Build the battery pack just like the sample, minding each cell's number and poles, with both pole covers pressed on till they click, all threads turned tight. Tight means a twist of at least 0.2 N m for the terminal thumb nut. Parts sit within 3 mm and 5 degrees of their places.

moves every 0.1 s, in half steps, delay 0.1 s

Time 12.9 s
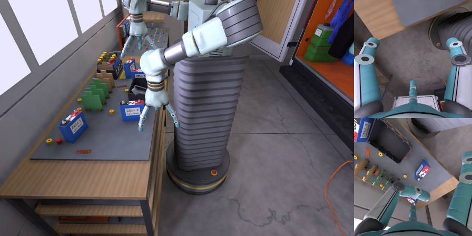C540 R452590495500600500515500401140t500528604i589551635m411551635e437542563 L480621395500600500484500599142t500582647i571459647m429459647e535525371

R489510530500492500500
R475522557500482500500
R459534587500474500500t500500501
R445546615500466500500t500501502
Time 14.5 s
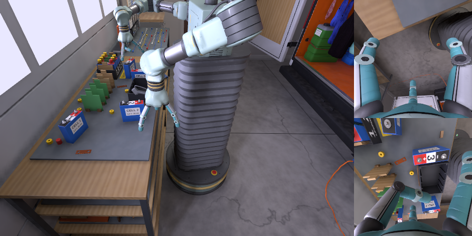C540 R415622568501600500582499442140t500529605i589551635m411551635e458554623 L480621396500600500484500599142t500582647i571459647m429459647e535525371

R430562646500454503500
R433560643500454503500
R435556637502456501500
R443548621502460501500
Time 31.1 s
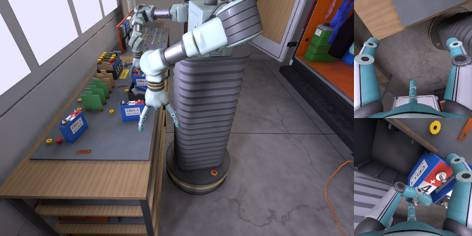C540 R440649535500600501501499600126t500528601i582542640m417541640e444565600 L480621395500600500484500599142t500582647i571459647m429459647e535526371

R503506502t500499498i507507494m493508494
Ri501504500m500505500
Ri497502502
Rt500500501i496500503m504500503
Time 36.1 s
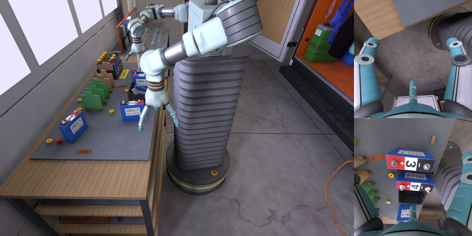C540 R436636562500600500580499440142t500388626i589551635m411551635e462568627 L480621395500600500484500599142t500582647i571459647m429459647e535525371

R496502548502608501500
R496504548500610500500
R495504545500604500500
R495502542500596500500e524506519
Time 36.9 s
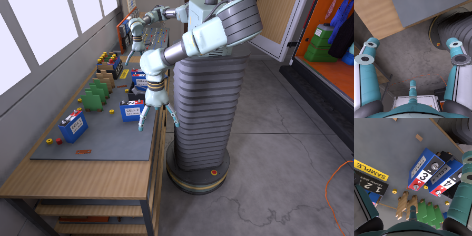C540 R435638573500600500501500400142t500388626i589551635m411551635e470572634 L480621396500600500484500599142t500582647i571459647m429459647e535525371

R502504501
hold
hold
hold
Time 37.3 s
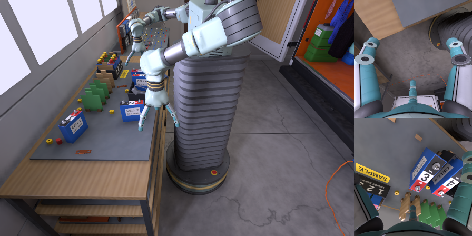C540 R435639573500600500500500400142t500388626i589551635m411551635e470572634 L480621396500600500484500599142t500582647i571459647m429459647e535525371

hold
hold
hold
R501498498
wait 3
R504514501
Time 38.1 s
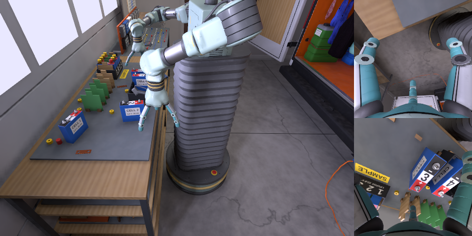C540 R435639573500600500500500400142t500388626i589551635m411551635e470572634 L480621396500600500484500599142t500582647i571459647m429459647e535525371

R504530501
R504544501
R502550501
R502548501
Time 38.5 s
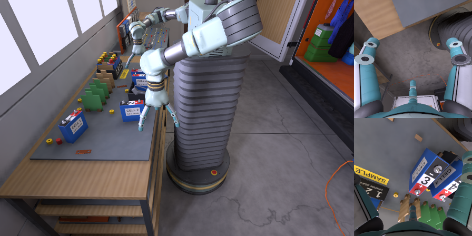C540 R435644573500600500500500400142t500388626i589551635m411551635e470575633 L480621396500600500484500599142t500582647i571459647m429459647e535525371

R502544501
R503530500
hold
hold
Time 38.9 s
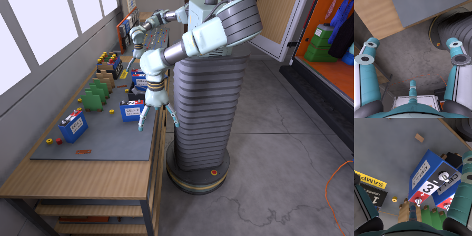C540 R435650573500600500500500400142t500388626i589551635m411551635e470578632 L480621396500600500484500599142t500582647i571459647m429459647e535525371

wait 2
Ri489494508m511494508
Ri484491510m518490511
Ri485491509
Ri489493505m512493505
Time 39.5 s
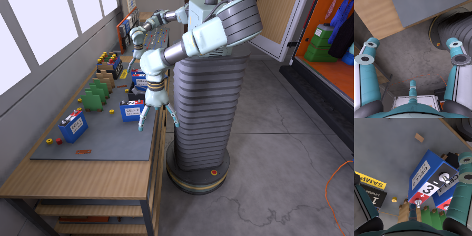C540 R435651573500600500500500400142t500388626i576544643m425543644e470578632 L480621396500600500484500599142t500582647i571459647m429459647e535525371

Ri491495503m509495503
Ri491495502m509495502
Ri489494503m511493503
Ri486494503m514493503
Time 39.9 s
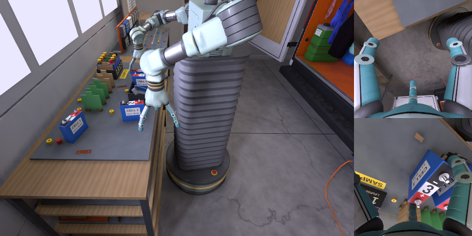C540 R435651573500600500500500400142t500388626i572540644m429540645e470578632 L480621395500600500484500599142t500582647i571459647m429459647e535525371

Ri481494504m518493504
R502498504i479494504m521494504
hold
hold
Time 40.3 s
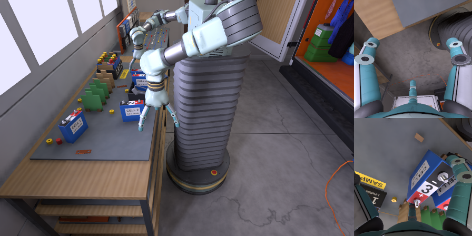C540 R435651573500600500500500400142t500388626i571538644m430537645e470578632 L480621395500600500484500599142t500582647i571459647m429459647e535525371

hold
R502476501
R502452501
R500414500
R500378500499500502500
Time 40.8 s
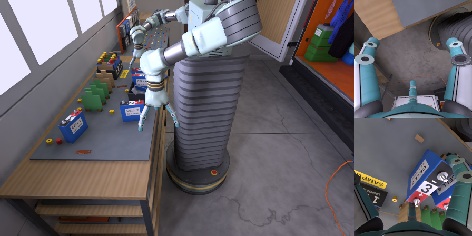C540 R435646573500600501500501400142t500388626i571536645m430535645e470576633 L479621396500600500484500599142t500582647i571459647m429459647e535525371

R501346498
R505340497499496502500
R505352491497486500500
R505378484498472499500
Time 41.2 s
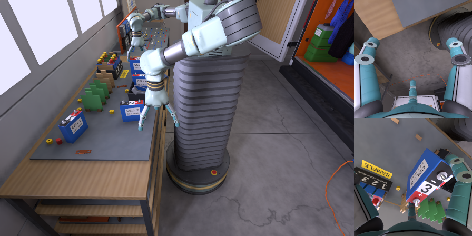C540 R435624573499600501502501400142t500388626i571536645m430535645e469566634 L480621396500600500484500599142t500582647i571459647m429459647e535525371

R505410478498460499500
R505436474498454499500
R507458472498450499500e478472483
R505470471497450500500e479478481
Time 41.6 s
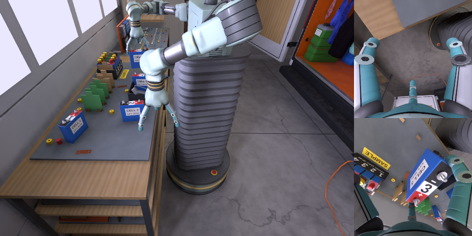C540 R435613569500600501528501404142t500388626i571536645m430535645e466560632 L479621396500600500484500599142t500582647i571459647m429459647e535525371

R507478472497450500500e481482482
R505482471497450500500e481488482
R507486472496450499500e481490482
R507488472497450498500e481492479
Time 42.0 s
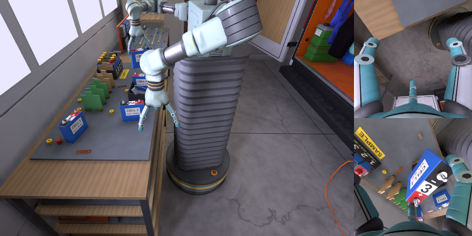C540 R435611565499600501550501414142t500388626i571536645m430535645e463558629 L480621396500600500484500599142t500582647i571459647m429459647e535525371

R507490472497450498500e482492481
R504488472496450499500e482490478
R505488471496450499500e482492481
R507488472496448499500e483490479
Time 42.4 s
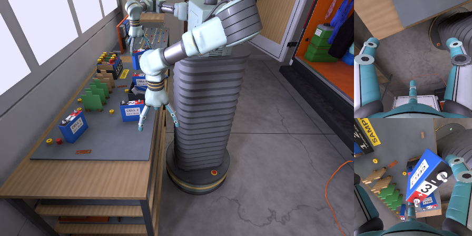C540 R436611560499600500575500433142t500388626i571536645m430535645e460556626 L480621396500600500484500599142t500582647i571459647m429459647e535525371

R508488473498448499500e480490477
R507488472498450499500e480486474
R504488472498450499500
R504488472498450499500
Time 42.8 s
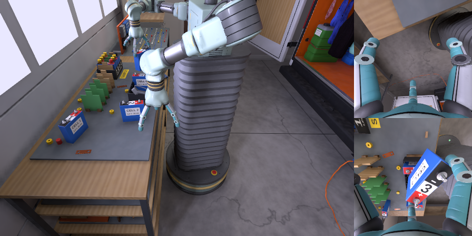C540 R436611556499600500589501454142t500388626i571536645m430535645e457555623 L480621396500600500484500599142t500582647i571459647m429459647e535525371

R505488474498450496500
R507486472500450497500
R507488472500450497500
R507488472498450499500
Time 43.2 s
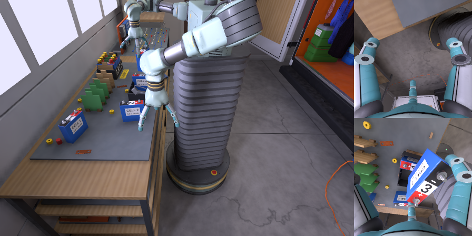C540 R437610551500600500598500480142t500388626i571536645m430535645e455553619 L480621396500600500484500599142t500582647i571459647m429459647e535526371

R507488472498450499500
R507488472500450497500
R505488474500448497500
R505488474500448497500
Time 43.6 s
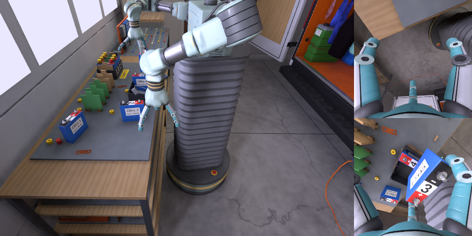C540 R437610547500600500600500507142t500388626i571536645m430535645e452551616 L480621396500600500484500599142t500582647i571459647m429459647e535526371

R505488474500450497500
R505488474500450497500
R507488472500450497500
R507488472500450497500
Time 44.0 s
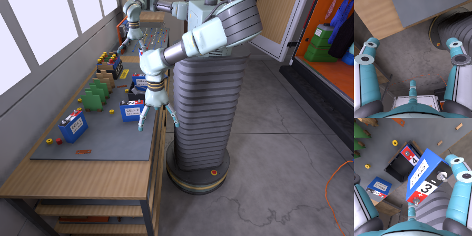C540 R438609542500600500592500538142t500388626i571536645m430535645e450550612 L480621395500600500484500599142t500582647i571459647m429459647e535526371

R505488474501450498500
R505488474501450498500
R507488475501450498500
R507488472501450498500
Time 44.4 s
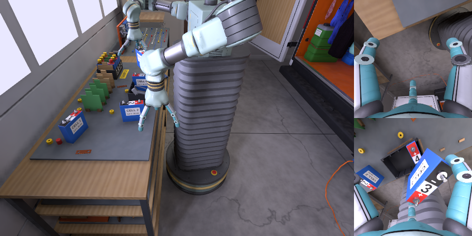C540 R438609538500600500581500559142t500388626i571536645m430535645e447548608 L480621395500600500484500599142t500582647i571459647m429459647e535526371

R505488474501450498500
R505488474501448498500
R505488474501448498500
R507488475501450498500
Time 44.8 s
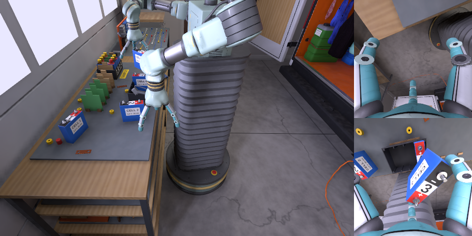C540 R439608534500600500561500579142t500388626i571536645m430535645e446546603 L480621395500600500484500599142t500582647i571459647m429459647e535526371

R505490474501450498500
R505490474501450498500
R505494474501450498500
R505498474501450498500
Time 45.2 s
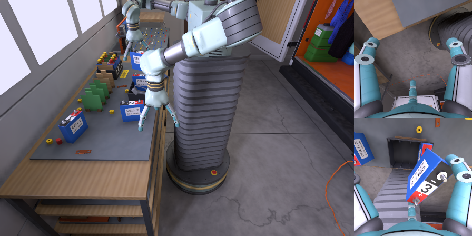C540 R439608529500600500537500593142t500388626i571536645m430535645e444544599 L480621395500600500484500599142t500582647i571459647m429459647e535526371

R507506475501450498500
R507514475503450500500
R506528479503458500500
R505538484502468501500
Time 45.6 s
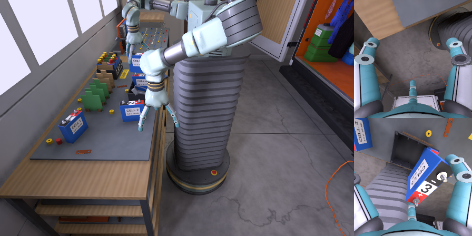C540 R440611525501600500511500599142t500388626i571536645m430535645e442545595 L480621395500600500484500599142t500582647i571459647m429459647e535526371

R503534492502480501500
R502524497
R503510502
R503502502503500500500
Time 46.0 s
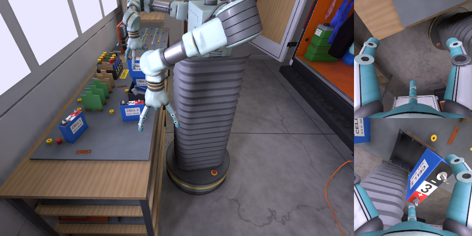C540 R440617523500600500502500600142t500388626i571536645m430535645e441548593 L480621395500600500484500599142t500582647i571459647m429459647e535526371

hold
hold
hold
R504502501
R507512501
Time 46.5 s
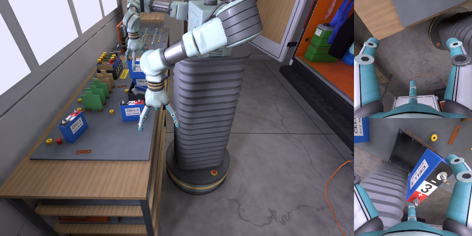C540 R440618523500600500502500600142t500388626i571536645m430535645e441549593 L480621395500600500484500599142t500582647i571459647m429459647e535526371

R507528501
R506538502
R505542504
R502538504
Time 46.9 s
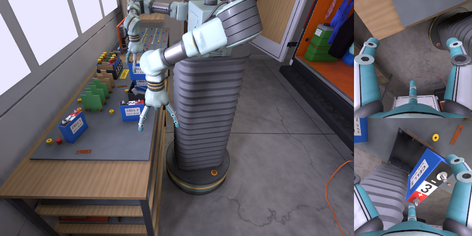C540 R440624523501600500502500600142t500388626i571536645m430535645e440553592 L480621395500600500484500599142t500582647i571459647m429459647e535526371

R503524502
R503512502
hold
R503494502
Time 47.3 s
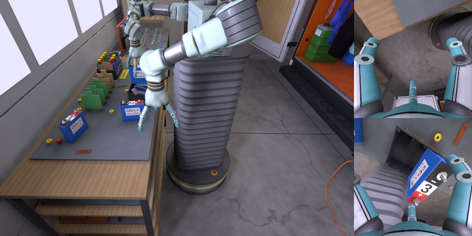C540 R440629523500600500502500600142t500388626i571536645m430535645e440556592 L480621395500600500484500599142t500582647i571459647m429459647e535526371

hold
hold
hold
hold
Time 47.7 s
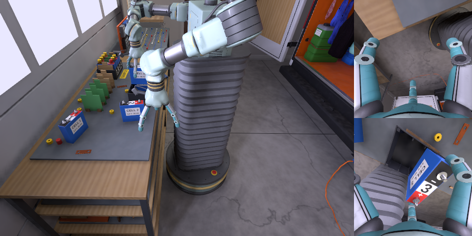C540 R440629523500600500502500600142t500388626i571536645m430535645e440556592 L480621395500600500484500599142t500582647i571459647m429459647e535526371

R502490504
hold
hold
hold
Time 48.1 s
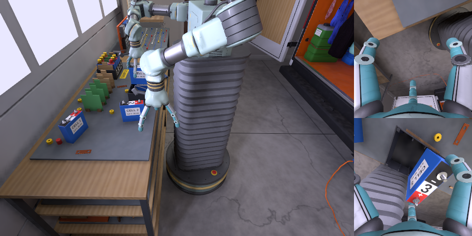C540 R440629523500600500502500600142t500388626i571536645m430535645e440556592 L480621395500600500484500599142t500582647i571459647m429459647e535526371

hold
hold
hold
hold
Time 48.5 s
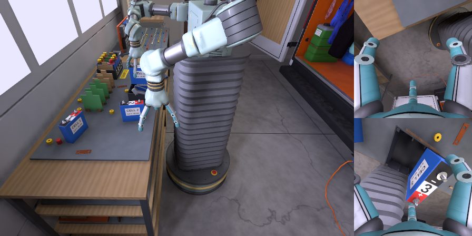C540 R440629524500600500502500600142t500388626i571536645m430535645e440556592 L480621395500600500484500599142t500582647i571459647m429459647e535526371

R503492502503498500500
R503494502
R503496502
R502498501
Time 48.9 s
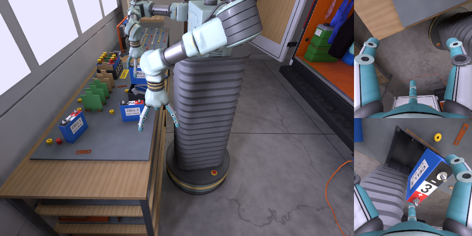C540 R440629524501600500502500600142t500388626i571536645m430535645e440556592 L480621395500600500484500599142t500582647i571459647m429459647e535526371

R502500501
R503502502
R503504502
R503506502
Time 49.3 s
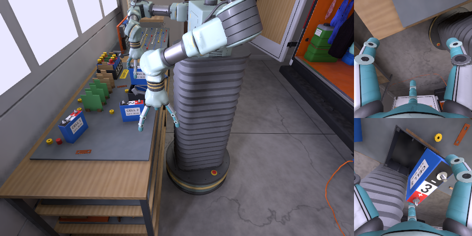C540 R440631523501600500501500600142t500388626i571536645m430535645e440557592 L480621395500600500484500599142t500582647i571459647m429459647e535526371

hold
hold
hold
hold
